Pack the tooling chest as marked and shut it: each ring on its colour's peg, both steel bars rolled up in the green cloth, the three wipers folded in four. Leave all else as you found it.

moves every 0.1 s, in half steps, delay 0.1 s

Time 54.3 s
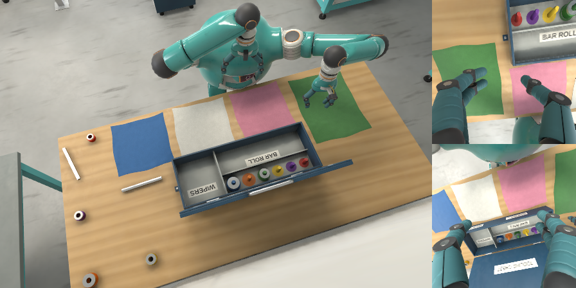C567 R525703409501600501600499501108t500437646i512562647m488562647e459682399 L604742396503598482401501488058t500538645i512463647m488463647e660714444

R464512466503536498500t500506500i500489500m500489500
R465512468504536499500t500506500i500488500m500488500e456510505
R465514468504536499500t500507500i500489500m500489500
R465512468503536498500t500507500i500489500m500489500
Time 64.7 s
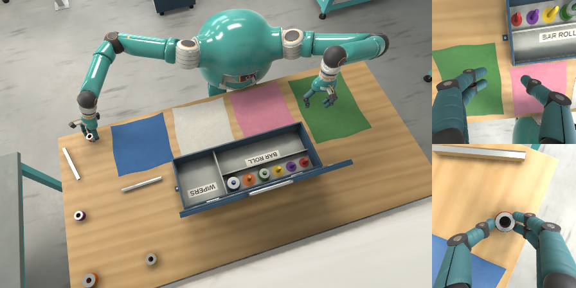C567 R356785383470591473433500575028t500477645i512522646m488522647e392732471 L604742396503598482401501488058t500538645i512463647m488463647e660713445

R514428493e499496491
R528420489t500510497i500492498m500492498e498490487
R542424484t500512496i500491497m500491497e498488482
R556440480500496500500t500513496i500490497m500490497
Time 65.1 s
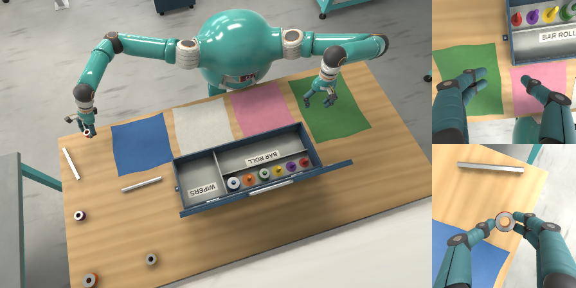C567 R360770381470591473433500575028t500477645i512522646m488522647e392731470 L604742396503598482401501488058t500538645i512463647m488463647e660713445

R568456479500490500500
R575470479500482500500
R579476479500476500500e498498487
R581482478500472500500e498500487
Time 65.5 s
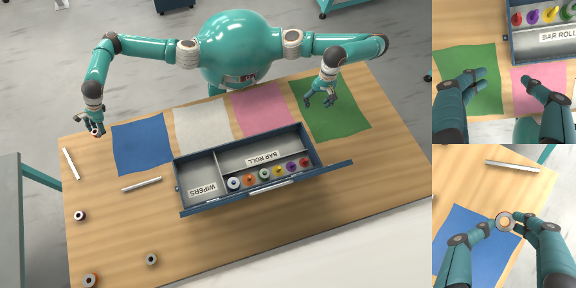C567 R376761377472591470426500568027t500478645i512522646m488522646e391729467 L604742396503598482401501488058t500538645i512463647m488463647e660713445

R584486476500472500500e498498479
R586488477502474499500
R586488477501474497500
R584488478499474498500
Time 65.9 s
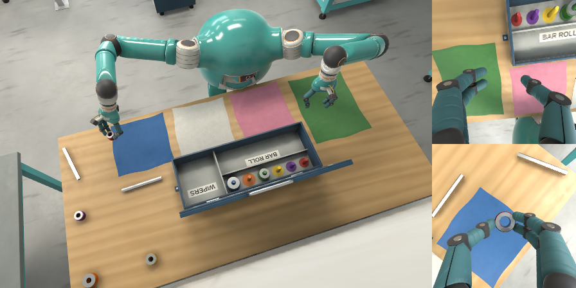C567 R397758372480591465413500549027t500478645i512522646m488522646e391727461 L604742396503598482401501488058t500538645i512463647m488463647e660713445

R584488478500476500500
R586488477502476499500e499492462
R586488477502474499500
R583488477499474498500
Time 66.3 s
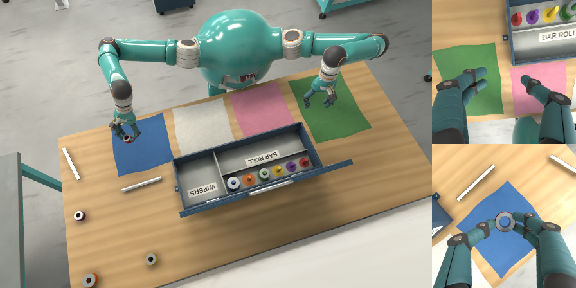C567 R415755367487592462405500532027t500478645i512522646m488522646e392724453 L604742396503598482401501488058t500538645i512463647m488463647e660713445

R583490477499476498500
R586490477500476500500
R586488477500476500500
R584488478499474498500
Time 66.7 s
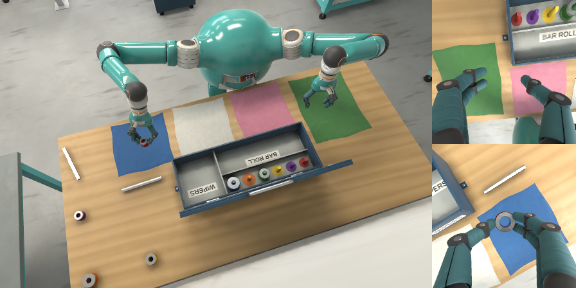C567 R434753362494591460401499515027t500478645i512522646m488522646e394719443 L604742396503598482401501488058t500538645i512463647m488463647e660713445

R583490481499474498500
R586490482500474500500
R586492482500476500500
R587494483502476499500
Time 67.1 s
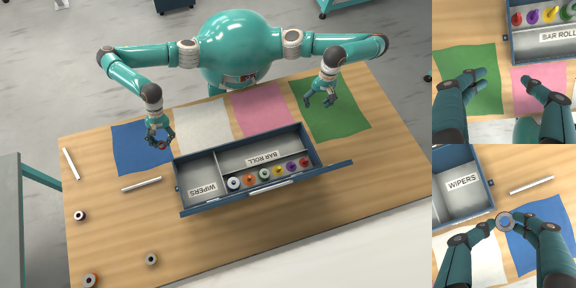C567 R453751358501591459400499496027t500478645i512522646m488522646e398714432 L604742396503598482401501488058t500538645i512463647m488463647e660713445

R587494486502476499500
R587496491499476498500e531474453
R585498492499476498500e534472456
R585498494500478500500
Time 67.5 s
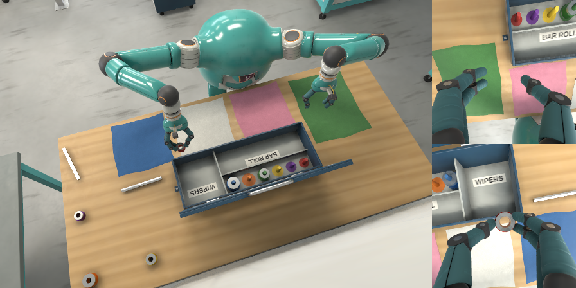C567 R472750356509591461403500477027t500478645i512522646m488522646e405708420 L604742396503598482401501488058t500538645i512463647m488463647e660713444

R586500496500478500500
R589500497499476498500
R588502499499476498500
R588502499500478500500e550478455
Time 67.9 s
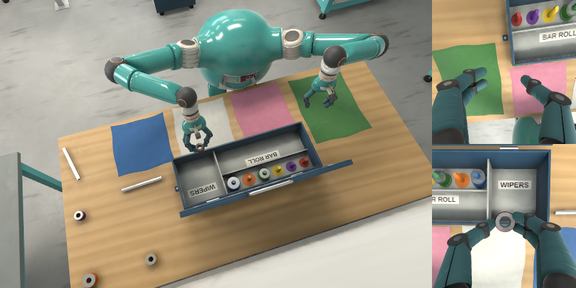C567 R491750356516591463408500461027t500478645i512522646m488522646e415705409 L604742396503598482401501488058t500538645i512463647m488463647e660713444

R588502499500478500500
R590500498499478498500
R587502498499476498500
R585502499500476500500
